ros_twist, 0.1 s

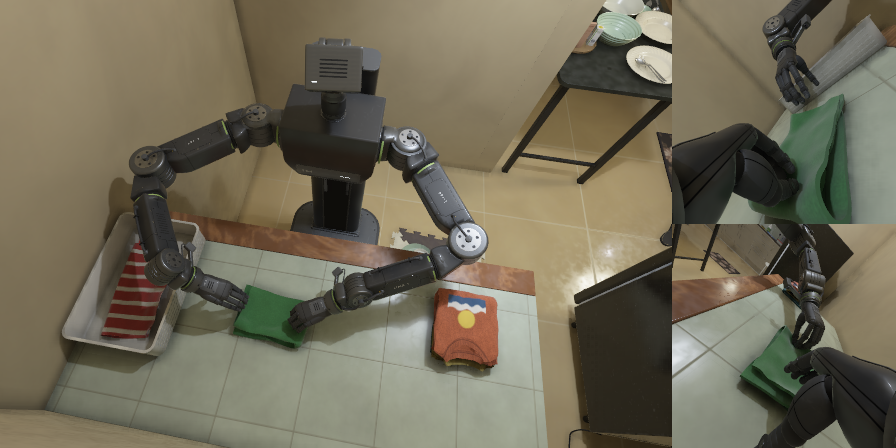R 519 -199 920, 0 9 -100, 6 99 9, 81, tips 13 -11 103, 18 89 104, 3 90 105, -11 90 102, -24 88 86. L 539 -4 887, 23 -38 -90, -45 78 -44, 6, tips 13 -30 104, 18 -48 106, 3 -49 105, -10 -49 102, -24 -51 92. Base. Camera 760 122 1909, -46 -7 -89, -18 98 2

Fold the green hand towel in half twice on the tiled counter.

right_twist: {linear: {x: 0.003, y: 0.028, z: -0.019}, angular: {x: 0.18, y: 0.00, z: 0.04}}
right_gripper: {position: 0.081}
right_thumb: {thumb_x: 0.000, thumb_y: 0.000, thumb_z: 0.000}
right_index: {index_x: 0.000, index_y: 0.000, index_z: 0.000}
right_middle: {middle_x: 0.000, middle_y: 0.000, middle_z: 0.000}
right_ring: {ring_x: 0.000, ring_y: 0.000, ring_z: 0.000}
right_little: {little_x: 0.000, little_y: 0.000, little_z: 0.000}
left_twist: {linear: {x: -0.002, y: 0.030, z: 0.000}, angular: {x: 0.00, y: 0.00, z: 0.00}}
left_gripper: {position: 0.012}
left_thumb: {thumb_x: 0.000, thumb_y: 0.000, thumb_z: 0.000}
left_index: {index_x: 0.000, index_y: 0.000, index_z: 0.000}
left_middle: {middle_x: 0.000, middle_y: 0.000, middle_z: 0.000}
left_ring: {ring_x: 0.000, ring_y: 0.000, ring_z: 0.000}
left_little: {little_x: 0.000, little_y: 0.000, little_z: 0.000}
cmd_vel: {linear: {x: 0.000, y: 0.000}, angular: {z: 0.00}}
